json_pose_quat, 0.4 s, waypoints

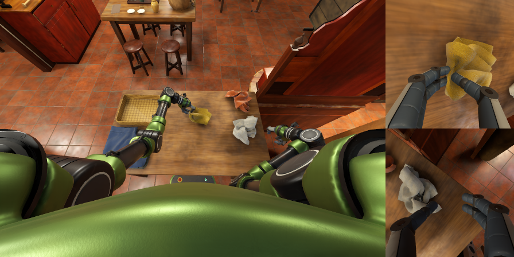R 362 -483 972, 19 -15 -97, -76 -65 -5, 46, tips 0 -32 145, 12 31 146, -12 31 147. L 606 20 856, 0 -32 -95, -9 -95 31, 0, tips 0 11 141, 12 -7 145, -12 -6 145. Base. Head 0 66. Camera 93 -1 1693, 41 0 -91, 0 -100 0
{"right": {"position": [0.362, -0.483, 0.972], "rotation": [0.029, 0.901, -0.416, 0.118], "gripper": 0.046, "thumb": [0.000, -0.032, 0.145], "index": [0.012, 0.031, 0.146], "middle": [-0.012, 0.031, 0.147]}, "left": {"position": [0.606, 0.020, 0.856], "rotation": [0.160, 0.986, -0.043, 0.009], "gripper": 0.000, "thumb": [0.000, 0.011, 0.141], "index": [0.012, -0.007, 0.145], "middle": [-0.012, -0.006, 0.145]}, "base": [0.000, 0.000, 0.000], "head": [0.000, 1.149]}

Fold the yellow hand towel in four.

{"left": {"position": [0.609, 0.030, 0.846], "rotation": [0.174, 0.983, -0.051, 0.012], "thumb": [0.000, -0.014, 0.127], "index": [0.012, 0.015, 0.133], "middle": [-0.012, 0.017, 0.132]}, "head": [0.002, 1.149]}
